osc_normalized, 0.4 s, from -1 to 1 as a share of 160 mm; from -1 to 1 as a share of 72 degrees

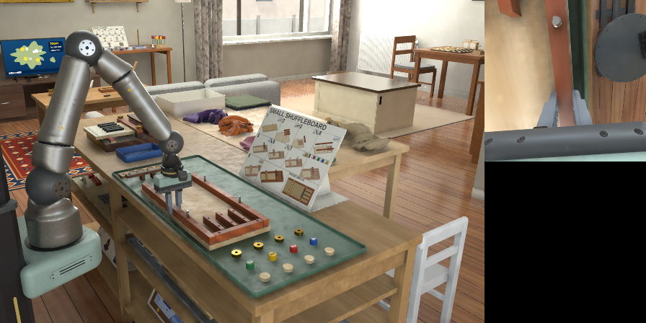R 377 -128 38, 0 0 -100, -96 29 0, 19. Base. Camera -558 -1156 693, 73 59 -34, 63 -78 0

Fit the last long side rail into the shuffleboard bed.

[0.000, 0.000, -0.007, 0.000, 0.000, 0.000, 0.43, 0.000, 0.000, 0.000]
